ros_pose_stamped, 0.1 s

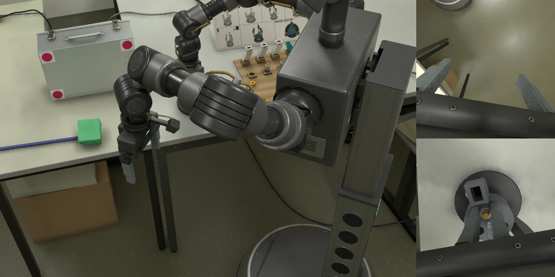R 590 -229 92, 0 -1 -100, 93 -36 0, 19. L 358 456 483, 0 0 -100, 0 100 0, 110. Base. Camera -198 1213 1494, 31 -63 -71, -91 -42 -3
right_pose: {position: {x: 0.5899, y: -0.2294, z: 0.0921}, orientation: {x: 0.826, y: 0.564, z: -0.002, w: 0.002}}
right_gripper: {position: 0.0186}
left_pose: {position: {x: 0.3583, y: 0.4557, z: 0.4835}, orientation: {x: 0.000, y: 1.000, z: 0.000, w: 0.000}}
left_gripper: {position: 0.1100}
base: {forward: 0.0000, left: 0.0000, turn_left: 0.000}

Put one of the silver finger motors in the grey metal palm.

right_pose: {position: {x: 0.5901, y: -0.2294, z: 0.0900}, orientation: {x: 0.826, y: 0.564, z: -0.002, w: 0.001}}
right_gripper: {position: 0.0336}
left_pose: {position: {x: 0.3589, y: 0.4553, z: 0.4834}, orientation: {x: 0.000, y: 1.000, z: 0.000, w: 0.000}}
base: {forward: 0.0003, left: 0.0000, turn_left: 0.001}
